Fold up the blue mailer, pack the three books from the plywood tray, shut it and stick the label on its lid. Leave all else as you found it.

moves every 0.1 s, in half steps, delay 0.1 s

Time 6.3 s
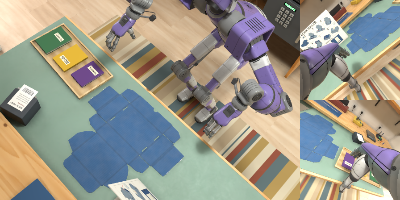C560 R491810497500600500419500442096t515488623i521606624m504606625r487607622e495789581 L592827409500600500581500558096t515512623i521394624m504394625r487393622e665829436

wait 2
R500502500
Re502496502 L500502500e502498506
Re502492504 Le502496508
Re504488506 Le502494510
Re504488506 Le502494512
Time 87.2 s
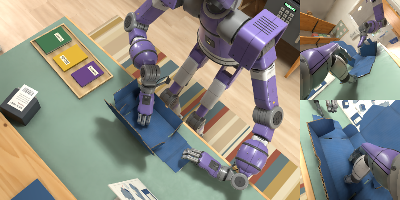C560 R521856430500600500485500401050t513514624i521579625m504579625r487581622e506813527 L566851381433565536558576469050t515485624i521420626m504420625r488420622e640808411

L488502512t501502501
L488500512500500498500
L486498514500500498500
L488496512500500498500
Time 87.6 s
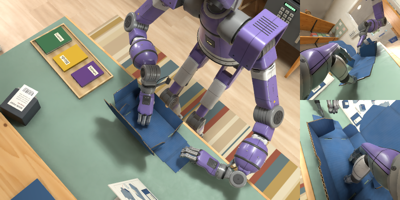C560 R521856430500600500485500401050t512514624i520579625m504579625r487581622e506813527 L565850383435567535559574468054t513490624i521420626m504420625r488420622e641808412

L490492510500502498500t504494500
L488482510500504496500t506492500
L486470512498506494500t507489500e518486492
L482464518498508492500t507486500
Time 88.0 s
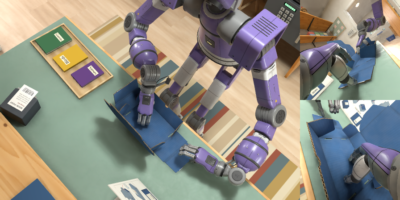C560 R521856430500600500485500401050t512514624i520579625m504579625r487581622e506813527 L563848384438570534561571465060t511496624i521420626m504420625r488420622e643807413

L478464524496508490500t508483500
L472470530496508490500t509481500
L468476534498508492500t509479499
L464482540498508492500t510478499
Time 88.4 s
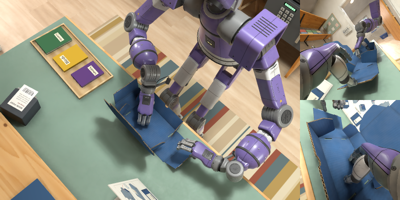C560 R521856430500600500485500401050t512514624i520579625m504579625r487581622e506813527 L561841387446577533565564458061t511496624i521420626m504420625r488420622e648803410

L470482528496506492500t499499500
L494480502494498490500t496508501
L518482476492490486500t495510501
L536504456490488484500
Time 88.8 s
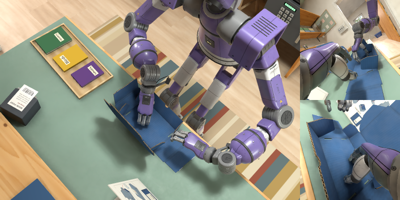C560 R521856431500600500485500401050t512514624i521579625m504579625r487581622e506813527 L556837393452582532568557454045t518480624i521420626m504420625r488420622e648802408

L540526450490490484500
L526524466
L510512486498498496500
hold
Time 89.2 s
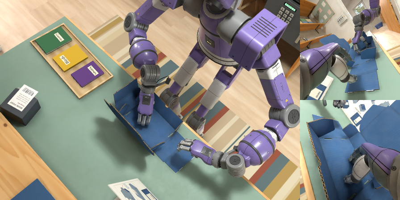C560 R521856430500600500485500401050t512514624i520579625m504579625r487581622e506813527 L563840384459588524576548456051t515486624i521420626m504420625r488420622e652798407

hold
L506506494508500514500
L512512488516498528500
L516518486520496534500
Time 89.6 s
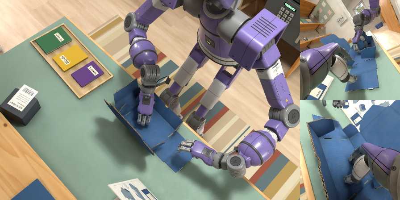C560 R521856431500600500485500401050t512514624i520579625m504579625r487581622e506813527 L564840384456586525575550457051t515486624i521420626m504420625r488420622e652798407

L514518486518496534500
L512526488514496528500
L508534492512498520500
L502542496
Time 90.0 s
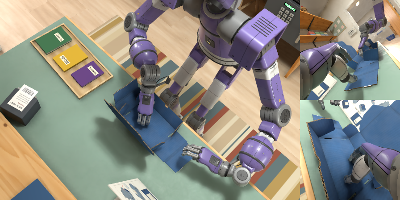C560 R521856431500600500485500401050t512514624i520579625m504579625r487581622e506813527 L566843381436569534561572467051t515486624i521420626m504420625r488420622e646805412

L498546500502500502500
L492532506
L488512512e500502502
L488504510
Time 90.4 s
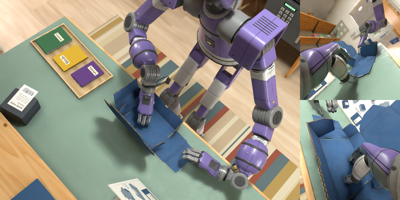C560 R521856430500600500485500401050t512514624i520579625m504579625r487581622e506813527 L566851381433565536557576469050t515486624i521420626m504420625r488420622e639808411

L492502508
L490500510500500498500t502501500
L488496512498500496500
L490494510498502496500
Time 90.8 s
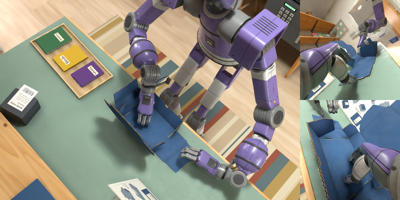C560 R521856430500600500485500401050t512514624i520579625m504579625r487581622e506812527 L565851383434566535558575468053t513489624i521420626m504420625r488420622e641808412

L492490506500502498500t504495501
L492482506500504496500t505493501
L490474508498504494500t506491501
L486468512498506492500t506489500
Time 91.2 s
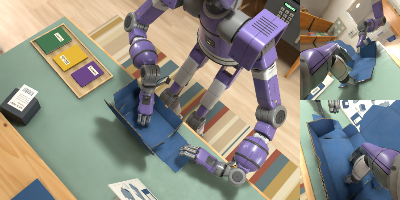C560 R521856430500600500485500401050t512514624i520579625m504579625r487581622e506813527 L564848384437570535561572466058t512494624i521420626m504420625r488420622e643807412

L484468516498506492500t507487500
L480470522498506492500t507486500
L478476526498506492500t507485500
L474480528498506494500t508484499
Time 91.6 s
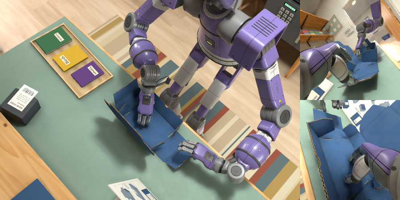C560 R521856430500600500485500401050t512514624i520578625m504579625r487581622e506812527 L562842386443575534564566461058t512493624i521420626m504420625r488420622e647804411

L472484532498506494500t508484499
L468490536498506494500t508486499
L472494532498506492500
L492490506496498490500t505499500e514484490
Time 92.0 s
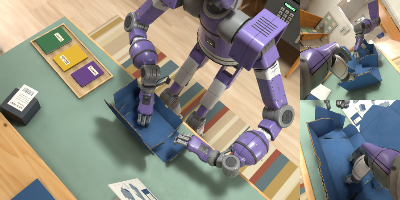C560 R521856430500600500485500401050t512514624i520579625m504579625r487581622e506813527 L557837391449580533566561455042t516478623i521420626m504420625r488420622e648803409

L518488474492488488500t497508501
L536506456490488484500t495510501
L538526452490492484500t495509501
L524524468494496490500
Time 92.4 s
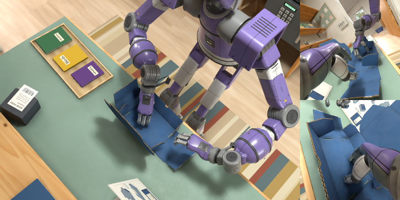C560 R521856431500600500485500401050t512514624i520579625m504579625r487581622e506813527 L560837388456586527573551455047t518482624i521420626m504420625r488420622e652798407

L508510486498498496500
hold
hold
L504530494500500498500
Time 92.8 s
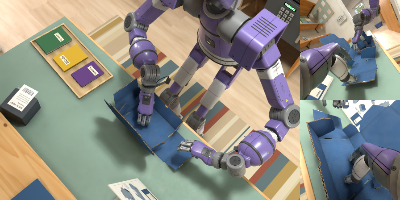C560 R521856431500600500485500401050t512514624i520579625m504579625r487581622e506813527 L563840384459588524576547456051t516486625i521420626m504420625r488420622e652797406

L508558488
L504562494
L496548502500500502500
L486528514502502504500
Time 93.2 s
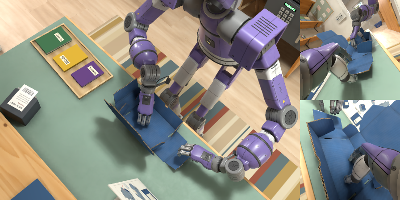C560 R521856430500600500485500401050t512514624i520579625m504579625r487581622e506813527 L564849382460589524577547456051t516486625i521420626m504420625r488420622e649800407

L478510524504504508500
L474500528504504508500
L474500530506506508500
L474500530508508512500
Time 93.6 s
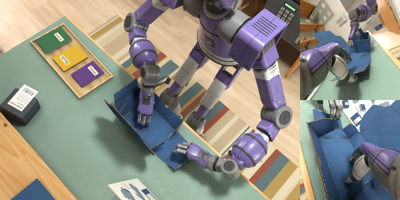C560 R521856430500600500485500401050t512514624i520579625m504579625r487581622e506813527 L560852387456586527573551455051t516487625i521420626m504420625r488420622e646804410

L474500528508508512500t499500500
L480490520506504508500
L488478514
L488466512e516490496
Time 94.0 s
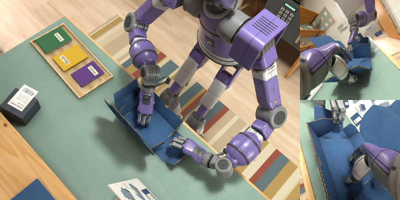C560 R521856430500600500485500401050t512514624i520579625m504579625r487581622e506813527 L555851393452581533567559454052t515487625i521420626m504420625r488420622e643807411

L486460514t500498499
L480452520502500502500t501497499
L474450526504500506500t502495499
L470454532506500510500t502495500
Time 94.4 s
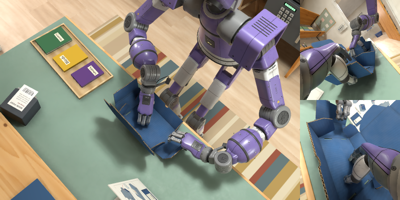C560 R521856430500600500485500401050t512514624i520579625m504579625r487581622e506813527 L553842396451581533567559455055t513490624i521420626m504420625r488420622e646805411

L472464532508500512500t502494500
L494492506508500510500
L522518474506500508500
L538526454500498500500
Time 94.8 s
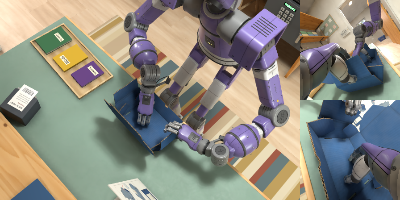C560 R521856431500600500485500401050t512514624i520579625m504579625r487581622e506813527 L548835402446576537563565458051t515486624i521420626m504420625r488420622e646806413

L540522450494494490500
L540512448490492482500t501499501
L538500452488490480500t500501501e534464480
L522470470490490484500t500502501e538460480
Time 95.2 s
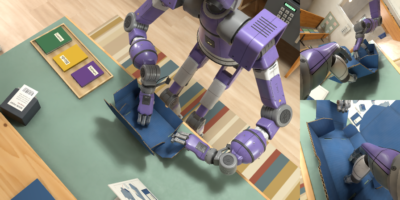C560 R521856431500600500485500401050t512514624i520579625m504579625r487581622e506813527 L557839392448579533567561458049t516484624i521420626m504420625r488420622e648804411

L502442492494492488500t499502500
L488428508494492488500
L480428516494492488500
L466436528494490488500
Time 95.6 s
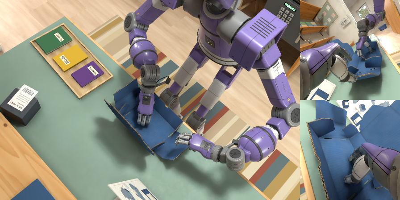C560 R521856430500600500485500401050t512514624i520579625m504579625r487581622e506813527 L559829389455586524576551459051t515486625i521420626m504420625r488420622e655795407

L458444536494488490500
L470466528498492494500
hold
hold
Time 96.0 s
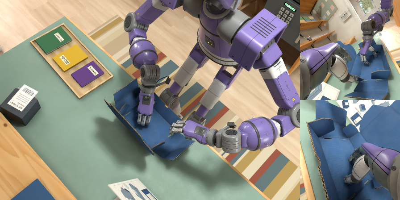C560 R521856431500600500485500401050t512514624i520579625m504579625r487581622e506813527 L552818395461590518582543463051t515486625i521420626m504420625r488420622e657789402

hold
L498504504508488492500t500503500i500497500m500497500r500497500
L496506508514478484500t500508500i500492500m500492500r500492500
L496508510518474480500t500513500i500487500m500487500r500486500
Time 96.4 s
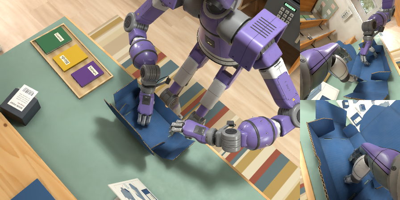C560 R521856430500600500485500401050t512514624i520579625m504579625r487581622e506813527 L552818395462590519584542467052t515487625i521420626m504419625r488419622e658789402

L496508510518474480500t500517500i500484500m500484500r500484500
L496508510518474480500t500518499i500483499m500483500r500483500
L498508510518474482500t500513498i500488498m500487500r500490500e504480490
L496508510520474480500r500492500
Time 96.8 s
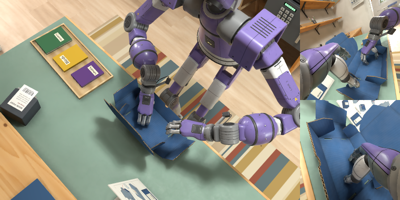C560 R521856430500600500485500401050t512514624i520579625m504579625r487581622e506813527 L552820398471593524594532488089t515506625i521401626m504401626r488401622e659785400

L496508508518474480500
L496508510518474480500i500497499
L498508510518472480500m500499500
L494508508520472484500
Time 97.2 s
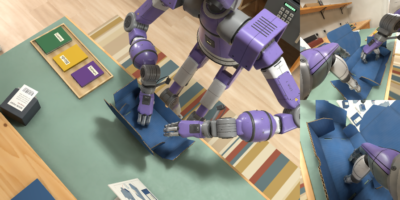C560 R521856430500600500485500401050t512514624i520579625m504579625r487581622e506813527 L552821401480593532598518510096t515512623i521399626m504394626r488393622e658783398

L490512506520472486500i500497499
L482514504520472492500
L478514502520470496500
L476516500522468498500
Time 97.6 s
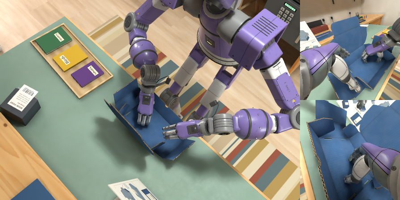C560 R521856430500600500485500401050t512514624i520579625m504579625r487581622e506813527 L550823403481589541595505532096t515512623i521395624m504394626r488393622e656787399

L478518500522468498500
L476518500520468498500
L476516500520468498500
L476516500520468498500
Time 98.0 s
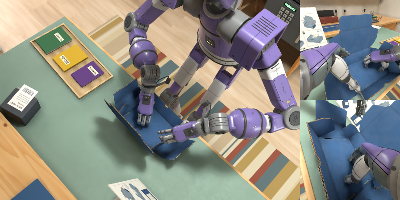C560 R521856430500600500485500401050t512514624i520579625m504579625r487581622e506813527 L545826403472582549585497553096t515512623i521394624m504394626r488393622e653794403

L478518500520470498500
L478518500520470500500
L480516502518472500500
L486508500510482498500
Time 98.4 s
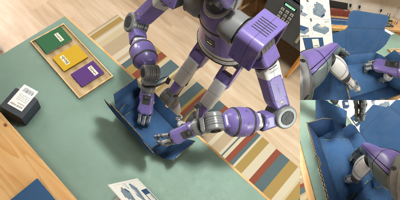C560 R521856430500600500485500401050t512514624i520579625m504579625r487581622e506813527 L540830404461575554570486570096t515512623i521394624m504394626r488393622e649802409

hold
hold
hold
Lt500501500i500498500
Lt501507497i500492496m500496497r500499499
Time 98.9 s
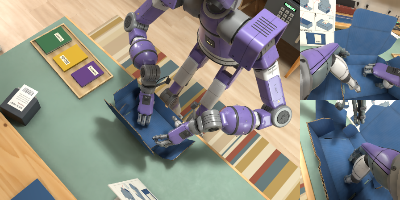C560 R521856430500600500485500401050t512514624i520579625m504579625r487581622e506813527 L538830404457573554564483575096t515512623i521394624m504394626r488393622e647805412

Lt500515492i500483490m500487492r500492495
Lt501519487i500482488m500484489r500487492
Lt500517487i500485488m500484489r500480485
Li500490491m500488490
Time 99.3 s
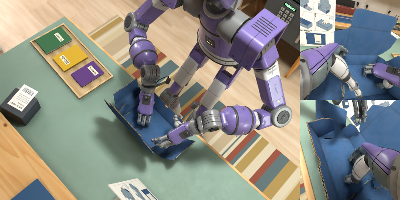C560 R521856430500600500485500401050t512514624i520579625m504579625r487581622e506813527 L538830404457573554564483575096t515526616i521380616m504383619r487386618e647805412

Lt497505495m500492493
Lr500495496
Lt500501499
L500508502500500502500t502499500i500502501m500500501r500500501
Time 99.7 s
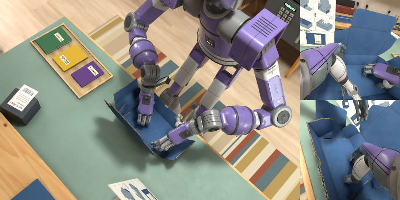C560 R521856430500600500485500401050t512514624i520579625m504579625r487581622e506813527 L538830404457573554564483575096t513536607i521370607m504370608r487371606e647805412

L500518508t502494504i500505503m500502502
L502526512498502502500t501498501i500502501m500501500
L502528512496502504500t500494505i500504503m500502501r500501500
L502528508t500502499i500499499m500500501
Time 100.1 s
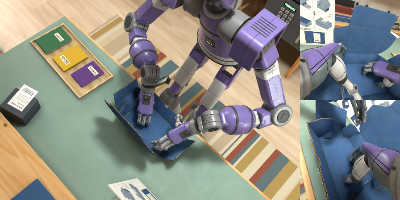C560 R521856431500600500485500401050t512514624i520579625m504579625r487581622e506813527 L538833405457572553565484574096t515533609i521374609m504371609r487370606e648805414

L500526504t500499501i500500501m500501501
L502522502t500503498i500498499m501500500
L506512504500500502500
L510508508498500502500m499500500
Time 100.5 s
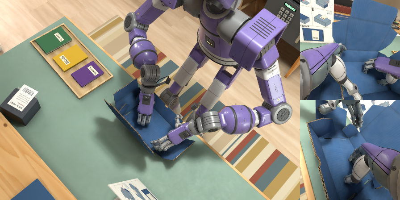C560 R521856430500600500485500401050t512514624i520579625m504579625r487581622e506813527 L539838407455572553565486574096t515533609i521373609m505372610r487371606e649806417

L510506510496500504500
L512510510494500506500
L512514510492500508500
L512516510490500510500
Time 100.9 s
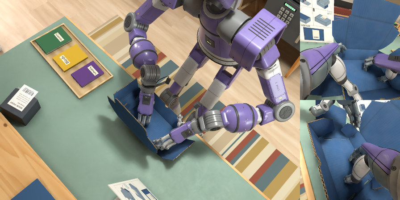C560 R521856430500600500485500401050t512514624i520579625m504579625r487581622e506813527 L541840409453572550566491575096t515534608i521373609m505371610r487371606e653806420

L512518512490500512500m498501501r501501501
L512522510488500516500
L510524510486498518500
L508522508488498514500
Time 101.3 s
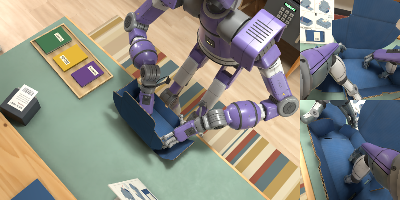C560 R521856431500600500485500401050t512514624i520579625m504579625r487581622e506813527 L543843411446572544566504575096t515534608i521373609m505371610r487370606e658805425

Lr500502501
hold
hold
L498504496500500500500t499493506i500505505m499506505r500506505
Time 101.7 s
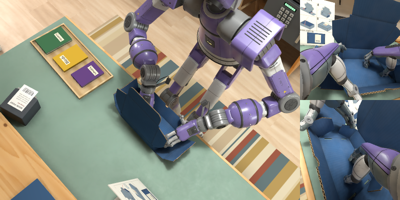C560 R521856431500600500485500401050t512514624i520579625m504579625r487581622e506813527 L544845412441570540565513575096t516536607i521373609m505372610r487371606e660805429

L498504492498500502500t499488509i500511509m499511509r500511509
L498504490498500504500t499487509i500512509m499512509r500512509
L496506492498500504500t497487509i500514509m499513509r501513509
L496508492t496495505m499508505r501508505
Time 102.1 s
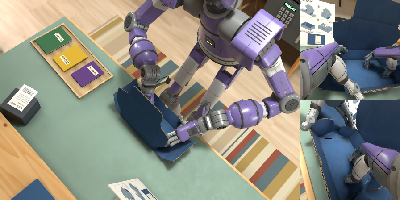C560 R521856431500600500485500401050t512514624i520579625m504579625r487581622e506813527 L545845411440570539565515574096t520532611i521383618m505382619r487380614e661804428

L496510492t495496502i500501500m499500499
L496508492
L498508492
L498506490t494494503i500503502m498502501r500506503
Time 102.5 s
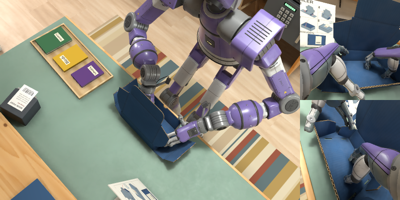C560 R521856431500600500485500401050t512514624i520579625m504579625r487581622e506813527 L544845410439570538565516574096t521528614i521387619m506386620r487384617e660804428

L500508490502500498500
L500506492502500496500t496496502i500505502r500507504
L500506494504500496500t497496502i500504502m497502502r501507503
L500508494506500494500t498496502i500503501m496502502
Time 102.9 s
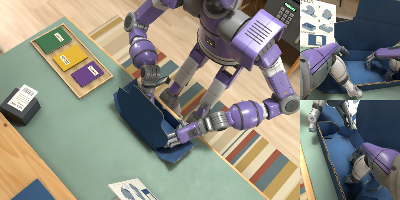C560 R521856431500600500485500401050t512514624i520579625m504579625r487581622e506813527 L544845409440570538565515574096t517523616i521391622m508389621r487388620e660804427

L500508494508500494500r501506502
L500508496506500494500t500497501i500503501m496502501r501506501
Lt500497501m495502501
Lt500496502i499503502r501505501
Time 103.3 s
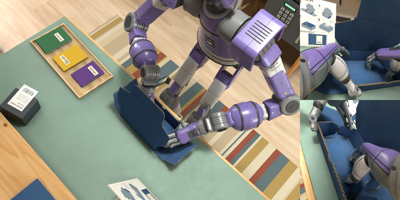C560 R521856431500600500485500401050t512514624i520579625m504579625r487581622e506813527 L545845408441571539566513574096t515519618i522394623m509392623r487391620e660803425

L498510498t500495502i499503501m495502501r501505501
Lt500494503i499504502m495502502
Lt500491503i500506502m495505503r501508501
Lt500490503i500506502m495506502
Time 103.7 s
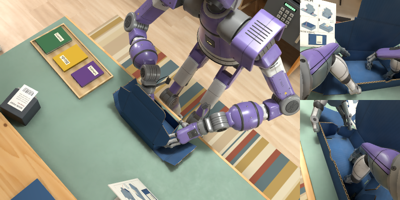C560 R521856431500600500485500401050t512514624i520579625m504579625r487581622e506813527 L545845408441571539566513574096t515515620i521398625m509393624r487393620e660803425

Lt500489503i500506502m496506502r501508501
Lt500489503i500506502m496507501r501508501
Lt500489503i500506501
Li500504500
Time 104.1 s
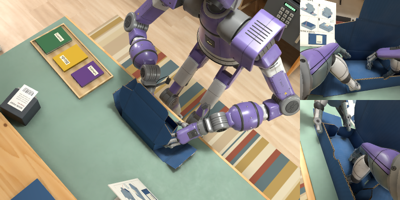C560 R521856431500600500485500401050t512514624i520579625m504579625r487581622e506813527 L545845408442571540566512574090t516508623i521406628m508400626r486396620e660803425

Lt499495501i500498499m496501500r502507501
R496514506500506500500 Lt499500500i500492498m496500500
R490500506500516500500 L498510498t499502499i500490498m496499500
R488464504500516500500e496498500 Lt499503499i500491498m496498500
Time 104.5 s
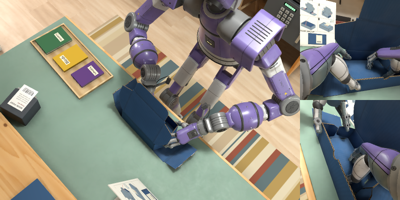C560 R521856431500600500482500402050t513515624i521580625m504580625r487581622e506813528 L545845408442571540566512574088t516509623i521410628m508401626r486397620e660803425

R494424502 L500510500t499499501i500498498m496504500r501509501
R504408502492504502500t500499500 Lt499496502i500501498r501513501
R516418502484508504500 Lt500496502i500501498
R526430504476512508500
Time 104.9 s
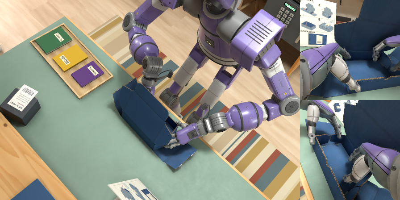C560 R520841432499600496476496403051t515514624i521580625m504580625r487581622e504812527 L544845408441571539566513574091t515512623i521408626m508404625r485399620e660803425

R532438504470514510500 Lm496501500
R538450492468512510500
R542460476466512510500 Lt500495502
R546470456466510512500e556526482
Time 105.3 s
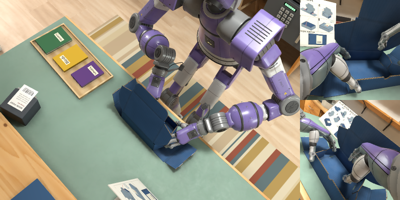C560 R527828430491596475468473409051t515514624i521580625m504580625r487581622e511815530 L544845408441571539566513574093t515513623i521407625m508403625r485400620e660803425

R550480442466510514500e560526470 Li500499500
R544484434468508514500
R534484436474506510500 Lt499496501
R508482440484504506500
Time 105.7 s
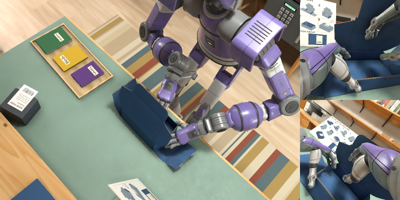C560 R536823417480586454465450421051t515513624i521580625m504580625r487581622e523821524 L544845408441571539566513574093t516513623i521406626m508403625r485400620e660803425

R474480450496502502500
R452480454506500498500
R446482454510498494500e458484442
R446490452512498494500r500502500e458480444
